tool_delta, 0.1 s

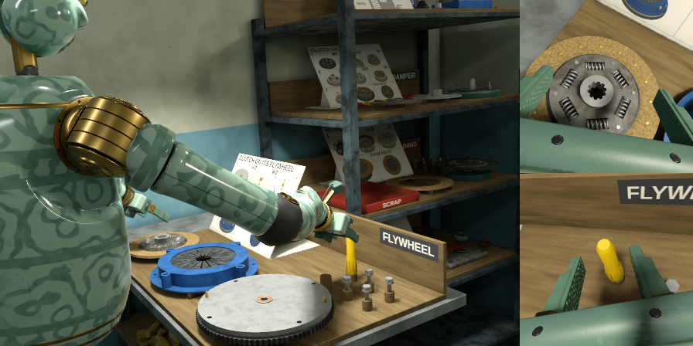R 187 431 1296, 52 58 63, 77 0 -63, 50. L -370 432 1630, 50 65 57, 75 0 -66, 110. Base. Camera 577, -1 19 98, 100 7 0

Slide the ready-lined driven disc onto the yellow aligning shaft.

R501500500499500501500 L500500500
